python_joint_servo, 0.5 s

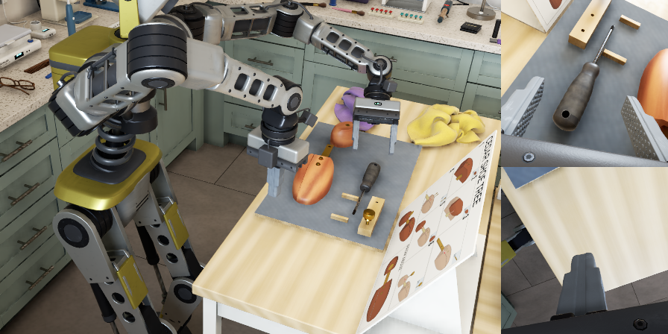R joints 132 22 -133 109 -56 59 -14, 398 -100 160, 0 0 -100, 97 -23 0, 0. L joints 84 57 -101 71 -37 60 -84, 537 263 91, 17 -73 -66, -97 -23 1, 78. Torso joints 434. Base. Camera 684 -1082 876, -27 79 -55, 94 35 4
right.servo_j([2.302, 0.383, -2.313, 1.911, -0.984, 1.034, -0.236])
right.gripper.move(0.000)
left.servo_j([1.471, 0.995, -1.757, 1.235, -0.643, 1.044, -1.468])
left.gripper.move(0.078)
torso.move(0.434)
base.move(0.000, 0.000, 0.000)

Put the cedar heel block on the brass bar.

right.servo_j([2.300, 0.381, -2.315, 1.911, -0.986, 1.031, -0.234])
left.servo_j([1.809, 1.200, -2.092, 1.726, -1.348, 0.675, -0.298])
torso.move(0.435)
